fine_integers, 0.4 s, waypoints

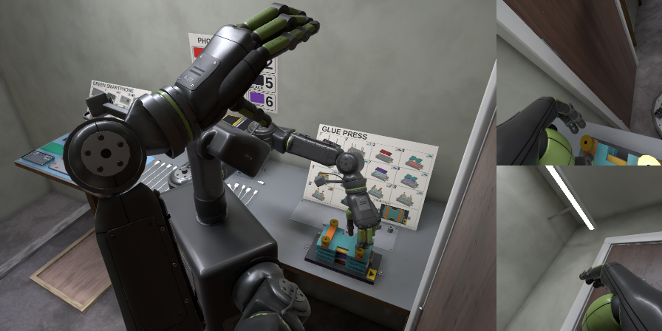R 57 -201 769, 91 15 -39, 39 4 92, 96, tips 15 -12 123, 21 106 124, 4 106 125, -13 107 122, -28 104 102. L 434 -32 149, 1 1 -100, 23 97 2, 37, tips 15 -21 124, 23 -73 125, 6 -72 125, -10 -40 66, -21 -39 59. Base. Camera -174 -555 920, 38 74 -55, 87 -49 -4
5658,-20052,76942,14198,16329,11039,9600,1498,-1205,12306,2109,10566,12423,397,10634,12532,-1253,10670,12162,-2814,10437,10222,43444,-3188,14936,3687,31146,234,3674,1497,-2101,12423,2347,-7307,12520,634,-7243,12495,-1005,-4002,6630,-2113,-3884,5926,0,0,0

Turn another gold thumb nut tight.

5632,-20021,77028,14266,16404,10965,9600,1492,-1200,12307,2112,10562,12425,393,10631,12533,-1256,10666,12164,-2815,10434,10224,41829,-709,14810,-5943,30839,129,3604,1563,-2025,12428,2345,-7312,12518,617,-7236,12499,-1012,-4036,6614,-2074,-3891,5934,-22,-21,-6
